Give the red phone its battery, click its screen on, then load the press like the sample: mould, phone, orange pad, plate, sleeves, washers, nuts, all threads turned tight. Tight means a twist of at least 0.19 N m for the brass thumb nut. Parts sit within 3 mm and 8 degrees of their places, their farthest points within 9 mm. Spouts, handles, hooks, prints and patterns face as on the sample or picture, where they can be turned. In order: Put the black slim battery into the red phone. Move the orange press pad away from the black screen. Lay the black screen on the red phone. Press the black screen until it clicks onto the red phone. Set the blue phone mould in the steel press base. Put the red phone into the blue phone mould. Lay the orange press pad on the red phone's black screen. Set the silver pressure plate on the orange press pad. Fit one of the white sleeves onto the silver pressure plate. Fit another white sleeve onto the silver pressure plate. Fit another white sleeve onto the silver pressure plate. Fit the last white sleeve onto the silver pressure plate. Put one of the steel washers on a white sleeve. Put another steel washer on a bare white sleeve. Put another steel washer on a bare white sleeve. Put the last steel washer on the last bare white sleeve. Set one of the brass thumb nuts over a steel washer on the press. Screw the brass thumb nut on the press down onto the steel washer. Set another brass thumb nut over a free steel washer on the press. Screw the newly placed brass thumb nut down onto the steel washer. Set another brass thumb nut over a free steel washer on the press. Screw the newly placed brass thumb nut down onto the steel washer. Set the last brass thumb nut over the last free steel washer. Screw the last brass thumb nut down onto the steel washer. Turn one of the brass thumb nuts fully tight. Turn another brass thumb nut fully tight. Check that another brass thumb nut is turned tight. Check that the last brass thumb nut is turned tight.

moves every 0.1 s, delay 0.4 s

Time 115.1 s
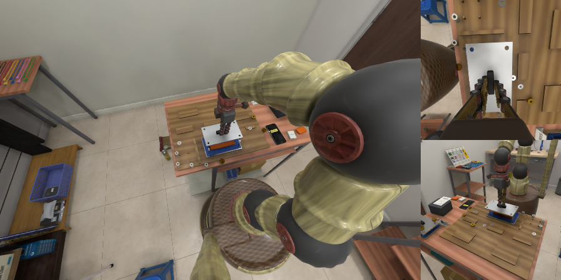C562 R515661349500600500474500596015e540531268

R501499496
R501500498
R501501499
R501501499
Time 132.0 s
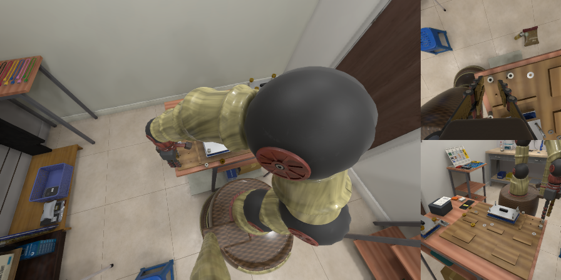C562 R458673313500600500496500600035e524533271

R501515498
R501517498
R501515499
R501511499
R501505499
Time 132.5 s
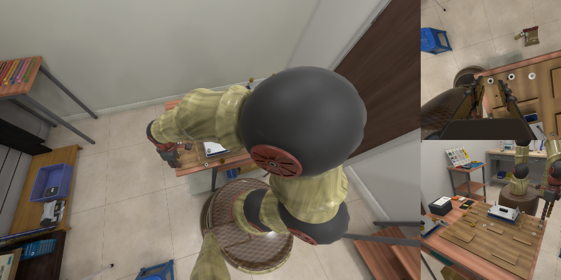C562 R458676313500600500496500600034e522534271

hold
hold
R501498499500500500478
hold
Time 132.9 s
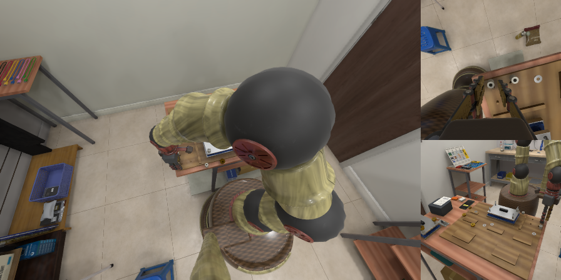C562 R458682313500600500496500600034e519536274

hold
hold
hold
hold
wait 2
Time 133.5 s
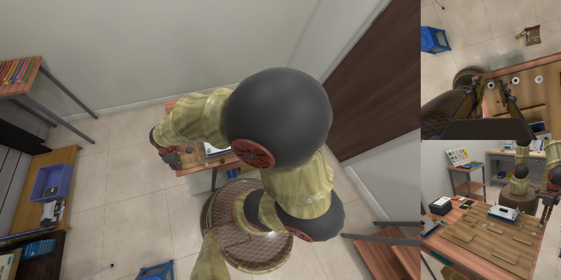C562 R458682313500600500496500600031e518536274

R501499500500500501495
hold
R502499499500500500500
hold
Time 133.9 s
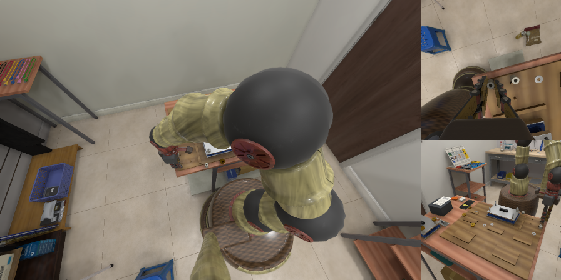C562 R458682313500600500496500600016e518536274

R501499499
hold
hold
R501493500
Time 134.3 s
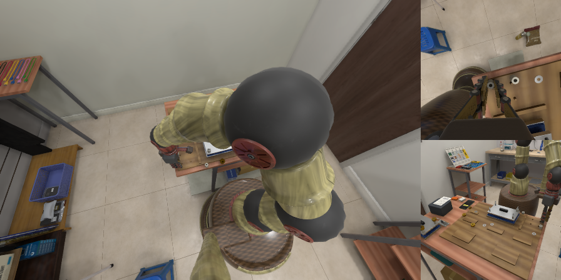C562 R458682313500600500496500600016e518536274

R502486501
R507476506
R514471513
R522473524
R529480532
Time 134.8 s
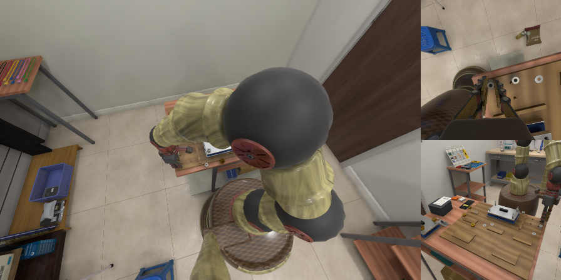C562 R458682313500600500496500600016e519536274

R533485537
R534486537
R533487537
R533487536
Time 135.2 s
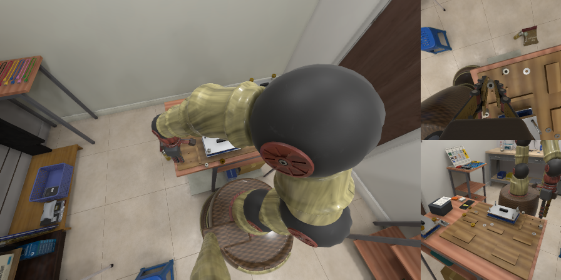C562 R463672318499600500496500600016e526533271

R532488535
R529488531
R521491523
R514494514
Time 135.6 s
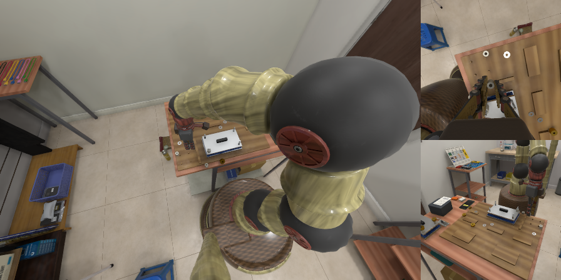C562 R476666333499600499496501600016e531532272

R507497506
R503498502
hold
hold
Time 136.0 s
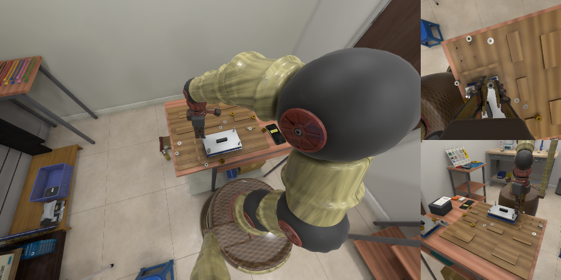C562 R487662346499600499496501600016e533532274

hold
hold
hold
hold
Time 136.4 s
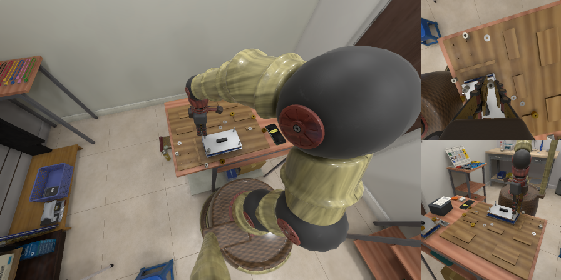C562 R489662348500600500496500600016e533532275

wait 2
R503499499
R504499499
R507499499
R509499499
R508500499
R505500499
R502501500
R501502500
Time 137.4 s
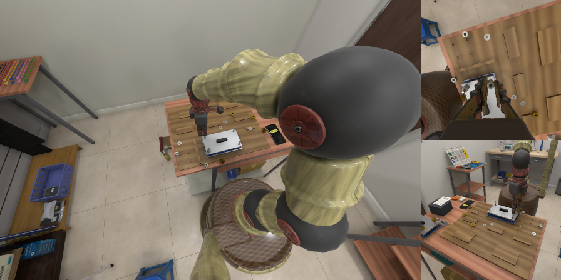C562 R490662348500600500496500600016e533532275

R501502499
R501501499
R501500499
hold
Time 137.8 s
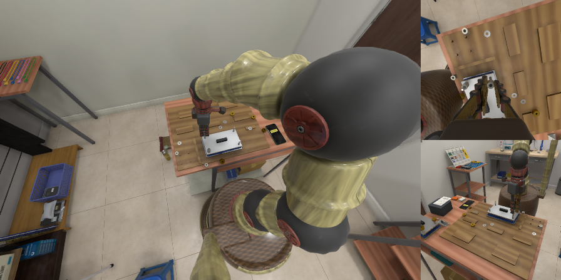C562 R492663348500600500496500600016e534532275

hold
hold
R501503499
R501508499
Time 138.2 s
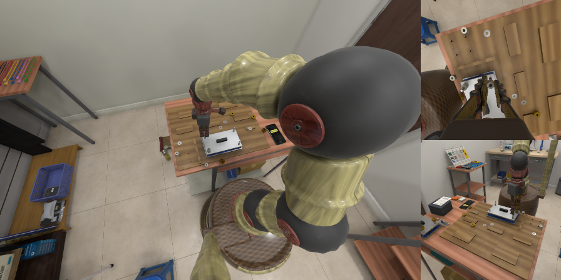C562 R492664348500600500496500600016e533532275

R501510499
R501507500
R502503499
hold
R501502499
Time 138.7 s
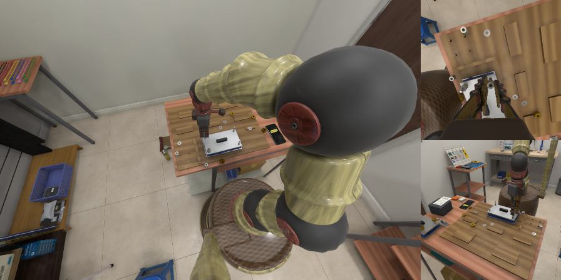C562 R492666348500600500496500600016e533532276

hold
hold
R501500499
R501498499
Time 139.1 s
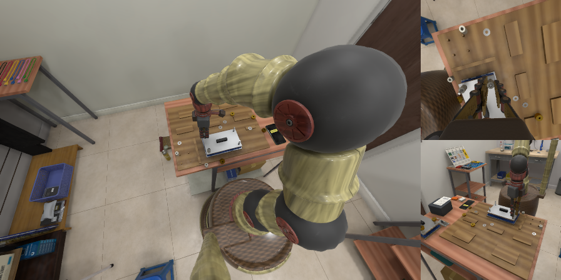C562 R492668348500600500496500600016e532533277

hold
R501499499
R501500499
R501501499
R501502499
hold
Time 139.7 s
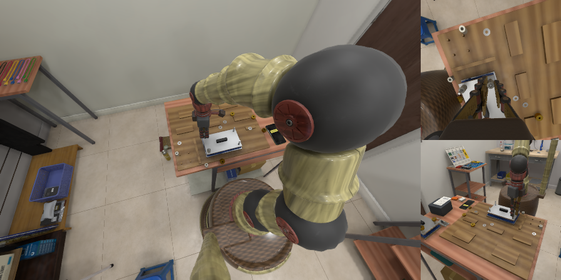C562 R492667348500600500496500600016e532533277

hold
R501500499
R501498499
hold
R501499499
R501500499
R501501499
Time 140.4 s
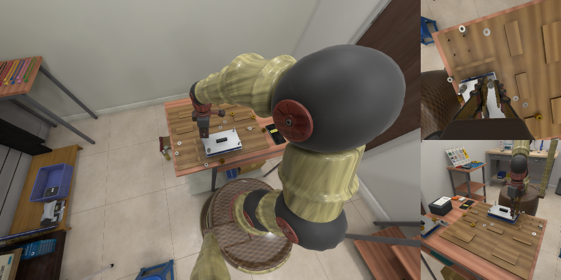C562 R491668348500600500496500600016e532533277

R501502499
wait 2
R501500499
R501499499
R501499500
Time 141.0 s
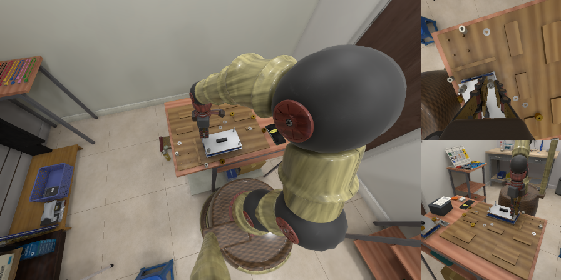C562 R491668348500600500496500600016e532533277

hold
R500499500
R500499499
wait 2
R501500498
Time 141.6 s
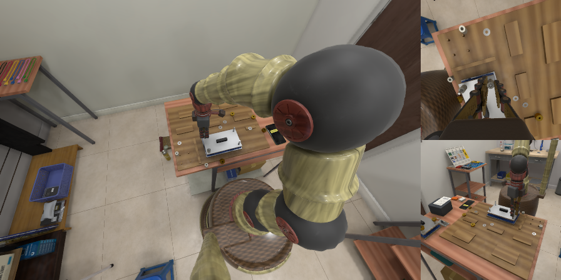C562 R492667348500600500496500600016e532533277

R502500499
hold
R502500500
R501501500
R501502499
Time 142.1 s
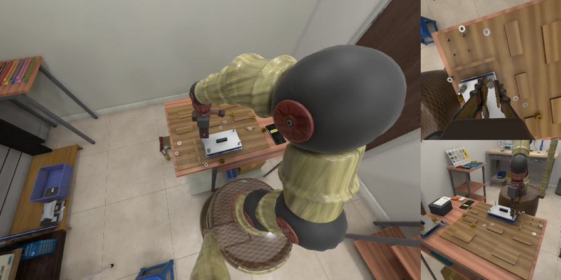C562 R491668348500600500496500600016e532533277

hold
hold
R501506499
R501510499
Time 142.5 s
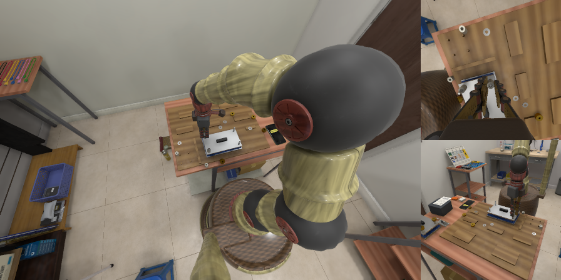C562 R492668348500600500496500600016e532533278

R501513499
R501516499500500500510
hold
hold
hold
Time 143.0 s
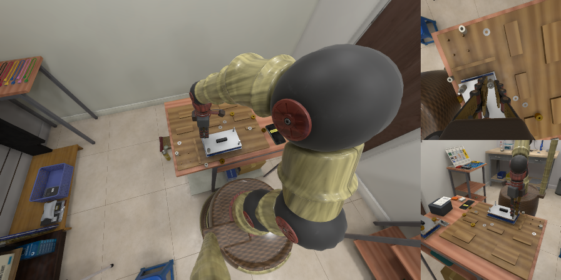C562 R491668349500600500496500600016e532533278

hold
hold
hold
hold
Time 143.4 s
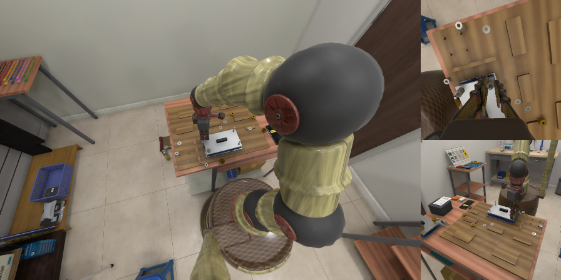C562 R492672348501600499496501600017e531534280

R501491500
R501482499500500500508
R499473498
R495472495500502500500
R483481490500505500500
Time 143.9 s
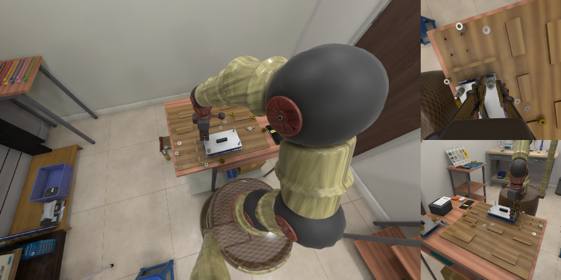C562 R492672348500600500496500600026e531534279

R471494483500508500500
R460503477500511500500
R453505473500513501500
R450505471500514501500
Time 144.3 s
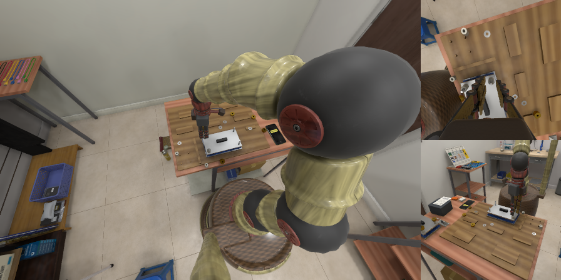C562 R491663347500600500497500600028e533532274

R452507471499513501500
R458512475499512501500
R467517481500510502500
R481519488500506502500
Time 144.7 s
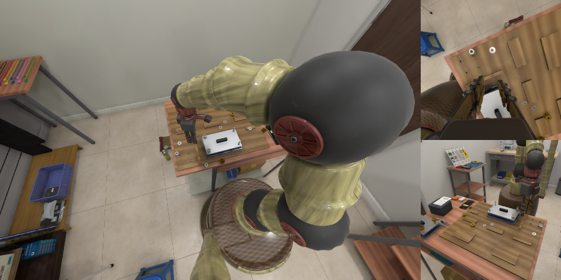C562 R475663339501600501512499599034e530532274

R493517494
R499510498
hold
hold
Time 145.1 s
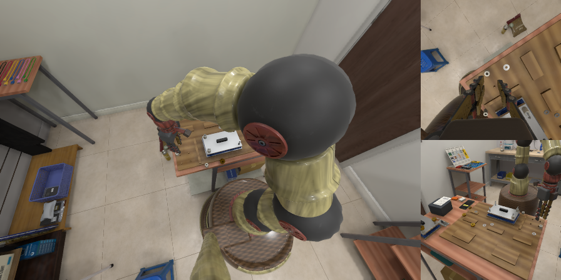C562 R458668329501600501529499596034e521534276

hold
hold
hold
hold
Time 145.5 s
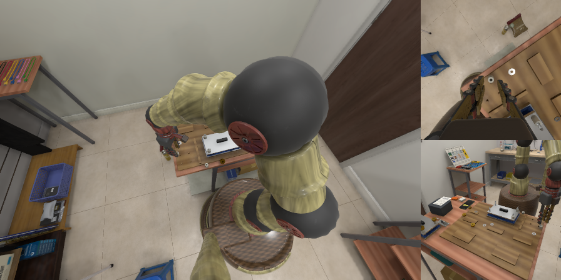C562 R455673327500600500531500595034e518536277

R501503500
R501509500
R501515500
R501517499
R501515499
R501511499500500500500
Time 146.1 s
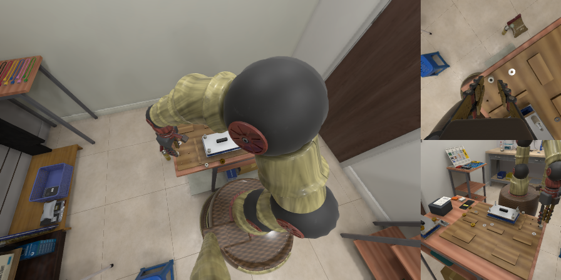C562 R455674327500600500531500595034e518536278

R501505499
hold
hold
R501498499500500500478
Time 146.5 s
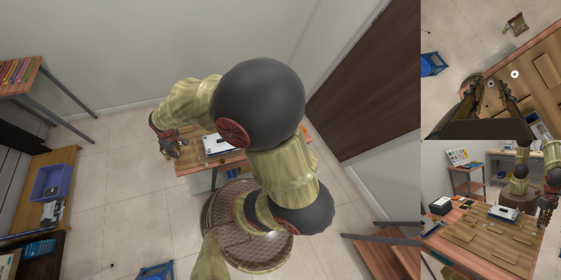C562 R455681327500600500531500595034e515538281

hold
R501499500
hold
hold
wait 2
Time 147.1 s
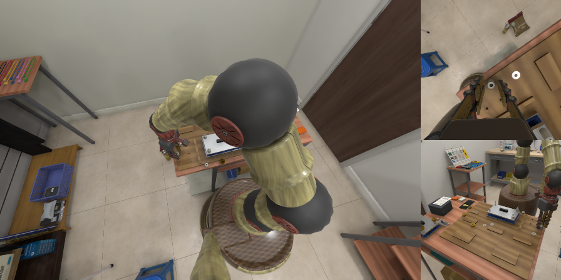C562 R455682327500600500531500595034e514539281

hold
hold
R501498499500500500495
hold
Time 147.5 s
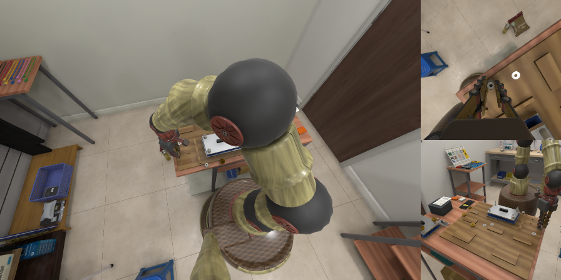C562 R455682328500600500531500595016e513539282

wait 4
R501491499
R502482500
R504467501
R509456503
R521454508
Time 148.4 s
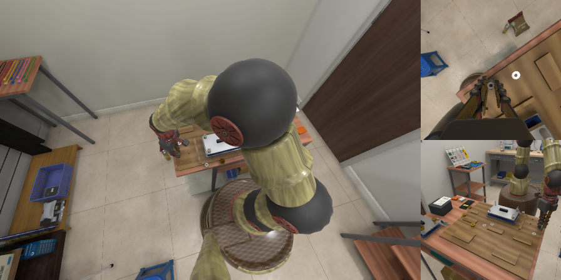C562 R455682327500600500531500595016e513539282

R533461513500500500500
R544475518
R550487521
R553496523
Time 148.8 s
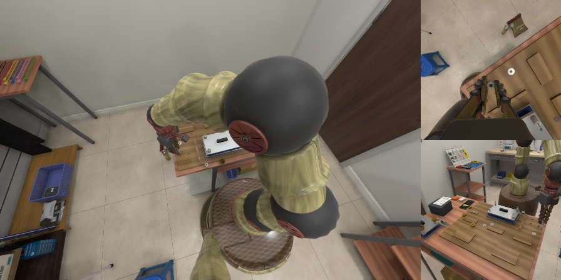C562 R457671328500600500530500595016e520535277

R554499523
R554500522
R554500522
R554499522
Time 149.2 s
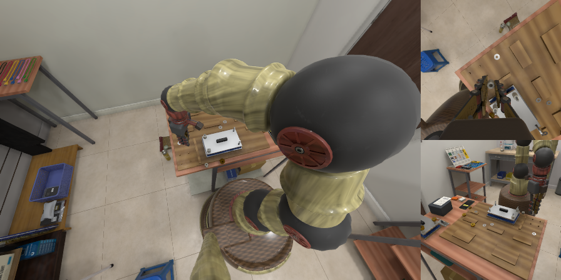C562 R472660335499600500530501595016e531531271

R554499523
R554499523
R553499522
R550499520
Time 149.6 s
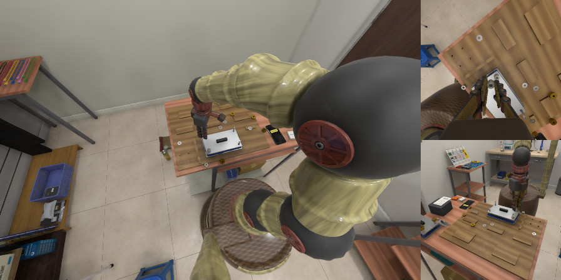C562 R494660345499600500530501595016e537531270

R544500518
R530503512
R517506506
R507504502
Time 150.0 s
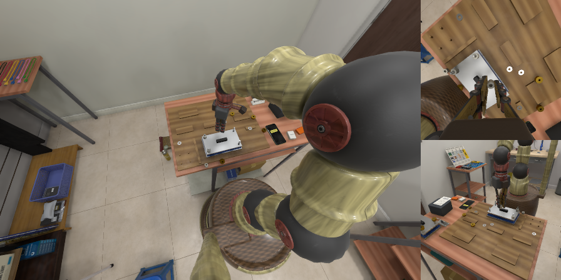C562 R512660353499600500530501595016e539531272

hold
hold
hold
hold
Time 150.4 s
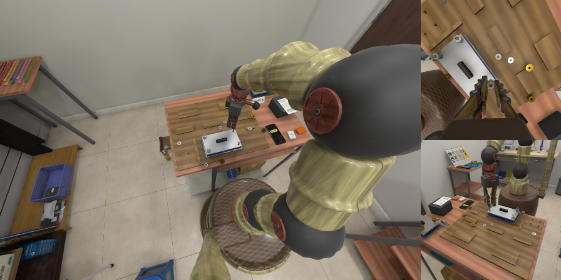C562 R528661360499600500531500595016e541532275

hold
hold
hold
hold
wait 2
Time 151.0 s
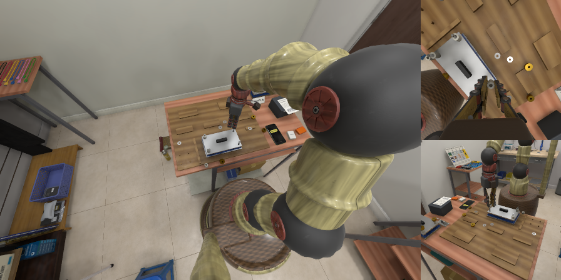C562 R528662360500600500530500595016e541532275

hold
R503499499
R504499498
R507500497
R508500497
R507500497
R504501498
R502502498
R501502499
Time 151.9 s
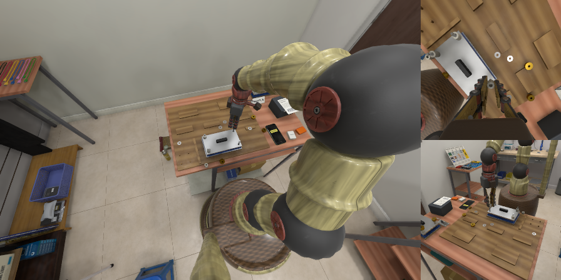C562 R529662360500600500530500595016e541532275

R501501499
R501501499
R501501499
hold
